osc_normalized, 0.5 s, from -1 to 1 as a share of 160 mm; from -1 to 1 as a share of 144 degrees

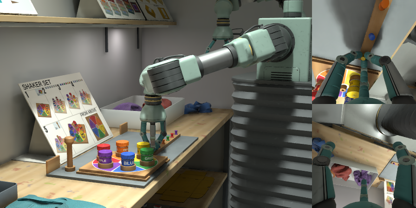R 408 -325 306, 0 0 -100, 0 100 0, 142, tips 0 -82 147, 71 41 147, -71 41 147. L 415 291 39, 0 0 -100, -54 -84 1, 8, tips 0 9 148, 11 -7 148, -11 -6 148. Base. Camera -368 1642 447, 49 -86 -16, -87 -50 0

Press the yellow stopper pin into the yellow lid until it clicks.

[0.000, 0.000, 0.000, 0.000, 0.000, 0.000, -1.00, 0.000, 0.000, 0.000, 0.000, 0.000, 0.000, 0.000, 0.000, 0.000, -0.005, 0.039, 0.147, 0.001, -0.001, 0.000, 1.00, 0.000, -0.066, -0.044, -0.088, 0.051, -0.066, 0.078, 0.045, -0.062, 0.000, 0.000, 0.000]
